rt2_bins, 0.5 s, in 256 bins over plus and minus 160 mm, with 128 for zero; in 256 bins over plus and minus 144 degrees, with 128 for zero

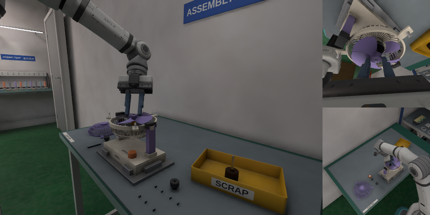R 469 -253 163, -44 -25 -86, 50 -87 0, 29. Base. Camera 98 -593 275, 83 53 -19, 54 -84 1

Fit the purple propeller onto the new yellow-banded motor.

0 128 128 122 128 128 128 202 128 128 128
